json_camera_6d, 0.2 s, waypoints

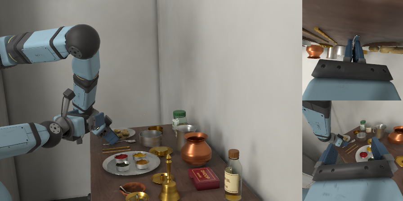R -202 54 1112, 48 -23 84, 87 8 -48, 92. L -152 158 1411, 67 71 23, -8 -23 97, 6. Camera 507, -4 -97 -24
{"right": {"position": [-0.202, 0.054, 1.112], "rotation": [-0.041, -0.970, -0.240, 0.874, 0.082, -0.479], "gripper": 0.092}, "left": {"position": [-0.152, 0.158, 1.411], "rotation": [-0.738, 0.668, 0.099, -0.082, -0.235, 0.969], "gripper": 0.006}}

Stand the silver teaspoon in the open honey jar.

{"right": {"position": [-0.202, 0.054, 1.112], "rotation": [-0.037, -0.971, -0.236, 0.874, 0.083, -0.479], "gripper": 0.092}, "left": {"position": [-0.148, 0.109, 1.400], "rotation": [-0.770, 0.638, -0.004, -0.194, -0.228, 0.954], "gripper": 0.000}}
